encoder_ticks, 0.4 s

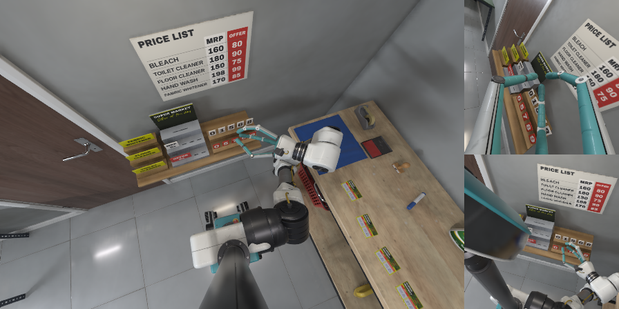R joints 45 20 32 145 -88 115 -89, 362 -124 358, 61 74 -27, 79 -59 17, 22, tips 0 -17 199, 15 8 200, -15 9 200. Torso joints 355. Base. Camera 62 -22 955, 36 -9 -93, -24 -97 0
2559,2275,2417,3693,1045,3355,1031,22,0,-17,199,15,8,200,-15,9,200,355,0,0,2048

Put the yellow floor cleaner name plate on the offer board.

2539,2306,2285,3651,990,3277,979,22,0,-17,200,15,8,200,-15,9,200,355,0,0,2048
